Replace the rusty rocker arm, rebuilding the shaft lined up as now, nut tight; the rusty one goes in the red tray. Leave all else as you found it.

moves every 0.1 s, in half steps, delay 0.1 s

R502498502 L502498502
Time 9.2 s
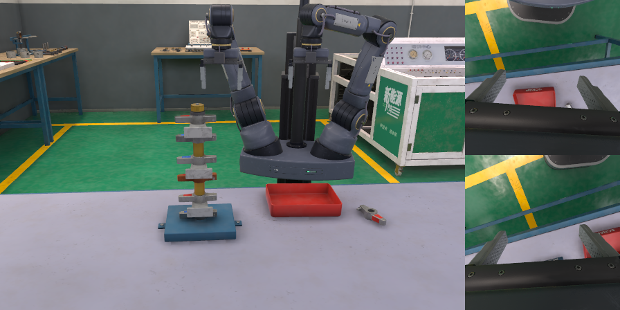C519 R490563597500600500599500485110e489519674 L564562599500600500599500486110e631517636

R502496502 L502496502
R502488502e500490500 L500488502e500490500
R500476502e500476500 L500478502e500476500
R500466502e500464500 L500466502e500464500
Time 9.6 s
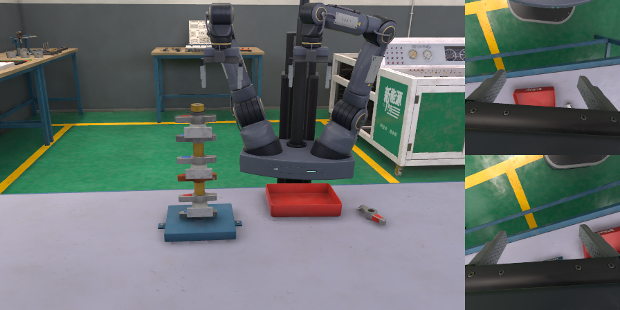C519 R490561597500600500599500485110e489519674 L564560599500600500599500486110e631516636

R502458502e500460500 L502458502e500460500
R502446502e500456498 L502446502e500456500
R500444502e500454498 L502444502e498454500
R500450502e500454500 L500450502e500454500
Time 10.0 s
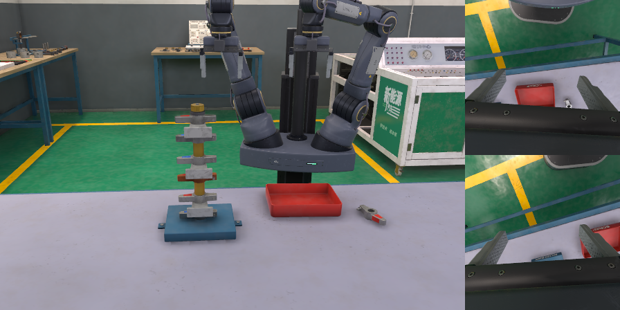C519 R490551597500600500599500485110e489511674 L564551599500600500599500486110e631508636

R500454502e500456500 L500454502e500456500
R502452502e500456500 L502454502e500456500
R502454502e500456500 L502456502e500456500
R502456502e500456500 L502456502e500456500
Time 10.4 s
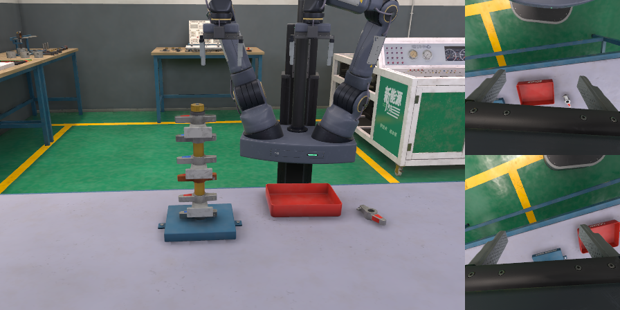C519 R490542597500600500599500485110e489501673 L564541599500600500599500486110e631499636

R502460502e500458502 L500458502e500458500
R502456502e500458500 L500456502e500458500
R500456502e500456502 L500458502e500456500
R500456502e500456500 L502458502e502456500
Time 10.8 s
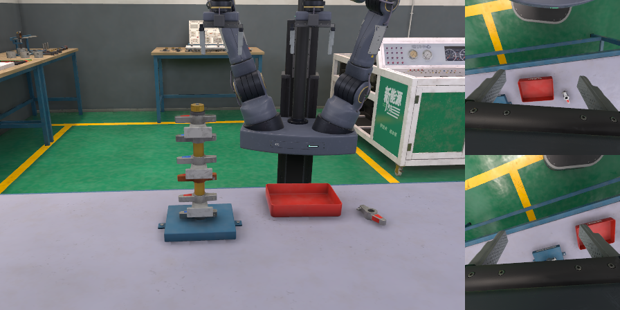C519 R490532597500600500599500485110e489490673 L564531598500600500599500486110e631488636

R502452502e500456500 L502454502e500456500
R502452502e500456500 L502452502e500456500
R502458502e500456502 L500456504e500456500
R500456504e500456502 L500456502e500456500
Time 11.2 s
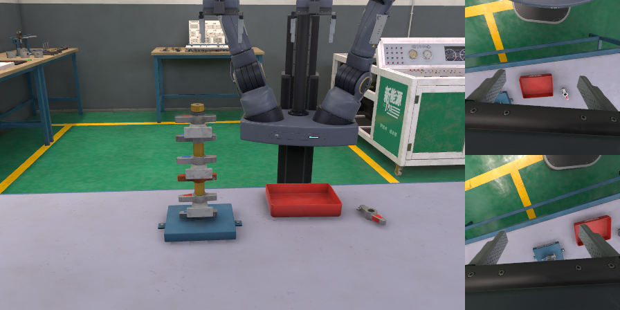C519 R490524597500600500599500485110e489483673 L564523598500600500599500486110e631481636

R500454504e500456502 L502456502e500456500
R500456502e500458500 L502458502e500458500
R502460502e500458500 L502460502e502458500
R502464502e500456502 L502464502e502456502
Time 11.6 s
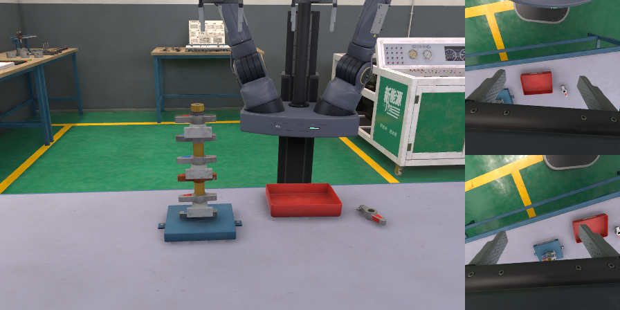C519 R490515597500600500599500485110e489474673 L564515598500600500599500486110e631472636

R502472502e500462504 L502472504e502462502
R502486502e500480502 L500486504e502480502
hold
hold
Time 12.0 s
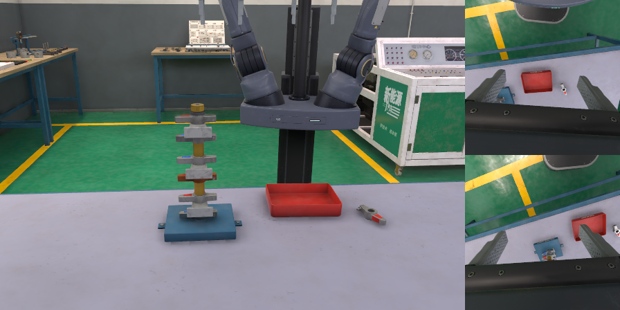C519 R490511597500600500599500485110e489467674 L564510599500600500599500486110e631465636

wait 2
B500499500
L502498502 B502495502
B506487504
B511476508
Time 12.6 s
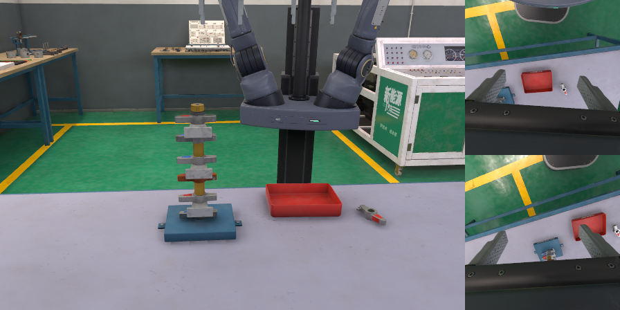C519 R490511597500600500599500485110e488467673 L563510599500600500599500486110e630465636

B515466511
B519458514
B522451515
B524446517
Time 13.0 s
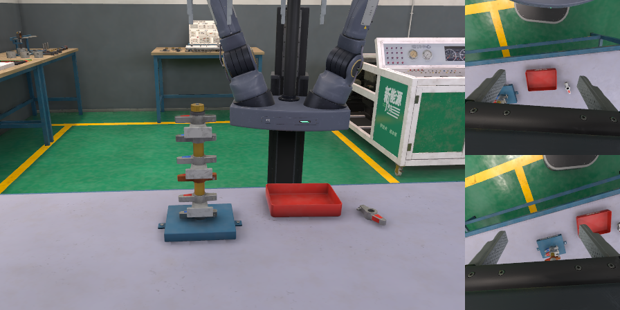C519 R477511590500600500599500489110e470467665 L550510594500600500599500489110e613465633

R498500502 B527441519
B529438521
B530435521
B530434522
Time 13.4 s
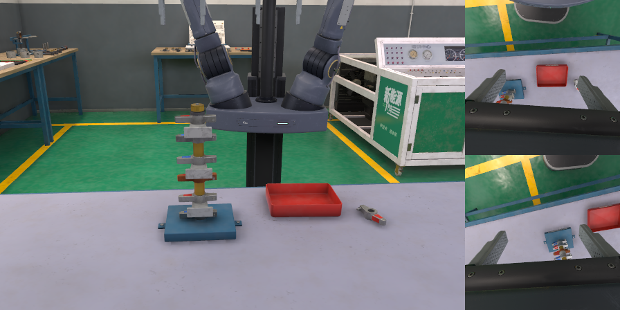C519 R459511579500600500600500493110e451467655 L532510586500600500600500494110e596465629

B529435521
B529437521
B527441519
B525445518
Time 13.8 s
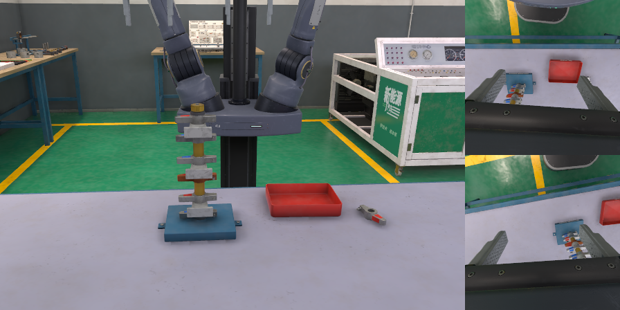C519 R434511562500600500600500500110e418467635 L506510574500600500600500501110e564465621

B521452515
B518460513
B515467511
B510477508
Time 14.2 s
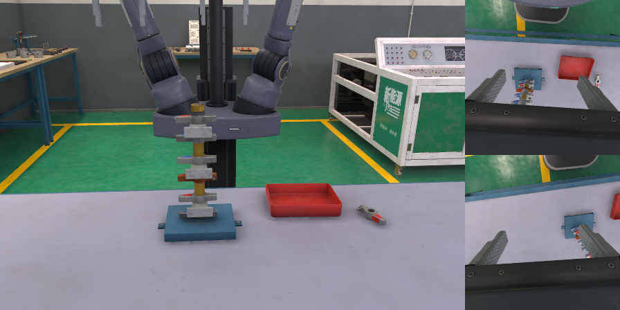C519 R420511552500600501600500504110e404467627 L492510567500600500600500505110e551465617

B506486504
hold
hold
hold
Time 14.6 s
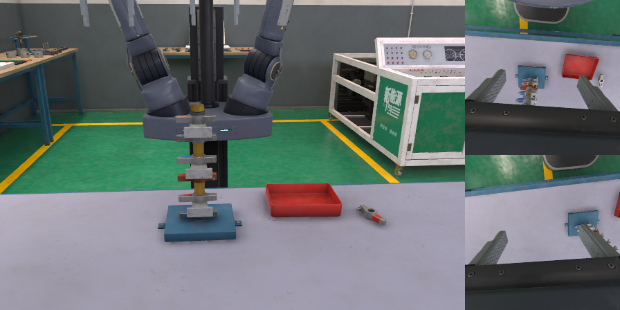C519 R415511547500600501600500506110e398467622 L487510563500600500600500506110e545465614

hold
hold
R504502500500502500460 L510506495500500500460
R510506497500506500460 L521518486500498500500
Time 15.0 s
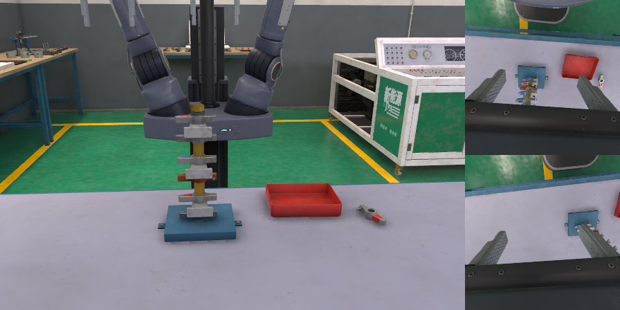C519 R415511547500600501600500505110e398467622 L487510563500600500600500506110e545465614

R519514490500512500460 L540534471
R527520484500516500460 L555550457500496500500
R534528477500522500463 L566560446
R538534471500526500500 L571566442500496500500
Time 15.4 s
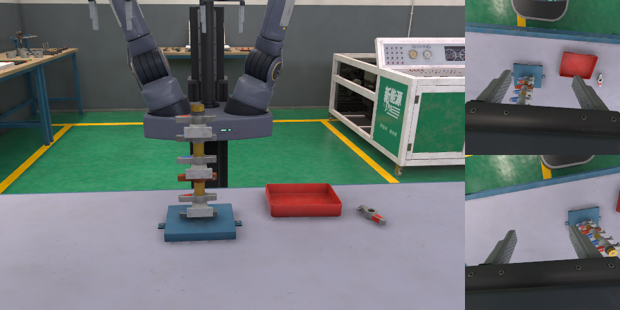C519 R418514545500600501600500498073e399467619 L494517558500600500600500508086e547466614

R540536469500528500500 L572566444498496500500
R542536470500528500500 L574568446498494500500
R544536470498530500500 L576568447
R544536470498530500500 L576570449500496500500
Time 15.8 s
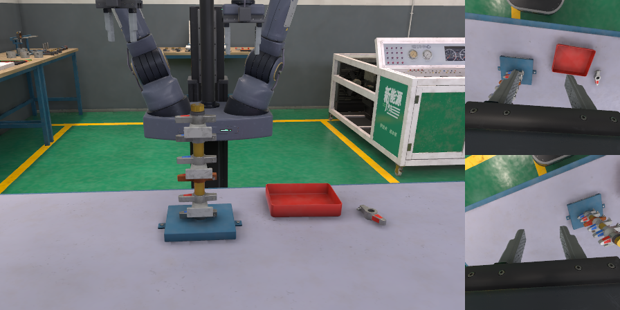C519 R426521539500600501598500479050e400467612 L508531545500600500599500511070e549466612

R541536468500530500500 L574570452500494500500
R541538468500528500500 L576572451
R541538468498530500500 L578572453498496500500
R542536470498530500500 L577570455498496500500
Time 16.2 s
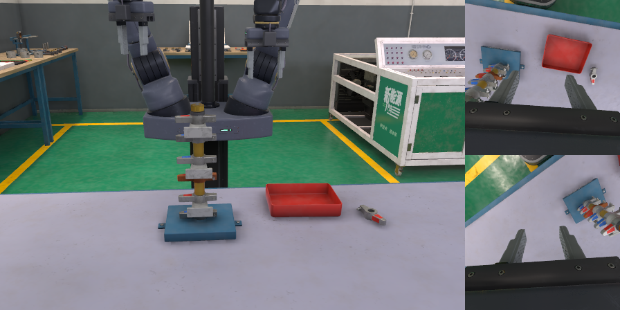C519 R435529532500600501591501459050e403468602 L524546535499600501599500514070e550468606

R542536470500530498500 L579570457500494498500
R541538466500528498500 L581572459500494498500
R541538466500528500500 L583570463
R542536470500528500500 L584568469498496500500
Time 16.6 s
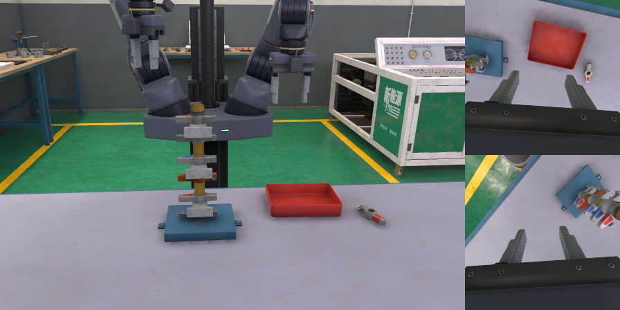C519 R444537525500600501580500440050e407470593 L540561525500600501598500518070e552472596

R544534470498530500500 L586568471498494500500
R541534468498530500500 L586568475500494500500
R543528466498530500500 L589568478500496500500
R543524466500528500500 L591566480498496500500
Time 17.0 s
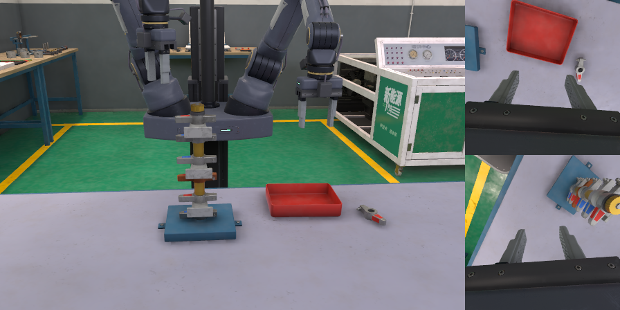C519 R452545518500600500566501425050e413473584 L558575519499600501598500521070e556479587

R545516466500528498500 L593566480498494498500
R545510464500528498500 L589566480
R549504462498530500500 L589568480500496500500
R551502462500530500500 L589570480500496500500
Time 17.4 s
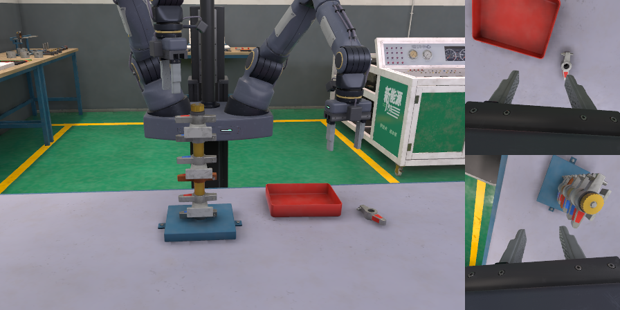C519 R463549509500600501547501412050e423478574 L579591514500600500597500524070e565491576

R551500462500528500500 L579576483500494500500
R547498462500528500500 L563586487498494498500
R541498466498524500500 L544594492
R532498475498520500500 L522588496500496498500
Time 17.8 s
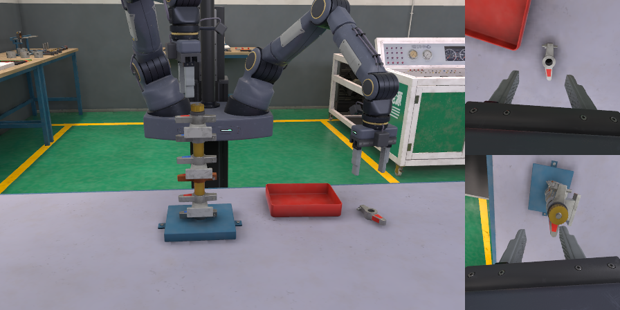C519 R473549502500600501530501405050e431482568 L593606510499600500596501528070e571502571

R523498484500514498500 L506570499
R513500491500510498500 L500544500
R502500496 L498518502498500500500
L498504502
